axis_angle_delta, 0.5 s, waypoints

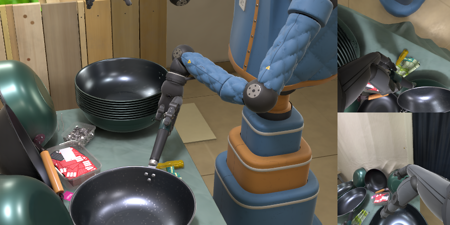R 550 -128 419, 6 76 -64, 99 4 15, 96, tips 17 -13 122, 29 106 123, 6 107 125, -18 107 121. L 452 197 135, 49 80 -34, -5 42 91, 37, tips 16 -20 123, 26 -73 125, 6 -74 124, -13 -42 57. Camera 828 1543 1008, -24 -83 -51, -96 27 1

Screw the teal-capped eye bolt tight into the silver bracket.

right position: 0.0 0.0 0.0
left position: 0.0 0.0 -0.1; rotation: -0.47 -0.81 0.35 18.4; gripper: 4.1; thumb: 0.1 0.2 0.0; index: 0.1 -0.2 0.0; middle: 0.0 -0.1 0.0; ring: 0.0 0.2 0.9
